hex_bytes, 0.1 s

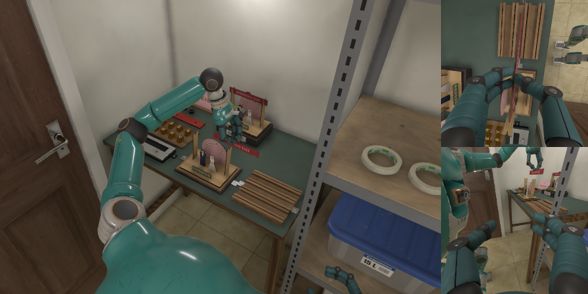R 260 839 418, -66 9 75, 75 -3 66, 60, tips 0 -39 145, 12 38 146, -12 38 146. L 45 741 871, 31 95 -7, -53 11 -84, 0, tips 0 6 142, 12 -8 144, -12 -8 144. Base. Camera 951, 0 66 75, 100 0 0

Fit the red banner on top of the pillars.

8008008008008008008518008008008008008008008008006E07D47A9800800800FFF800800800800800800800800800800800800
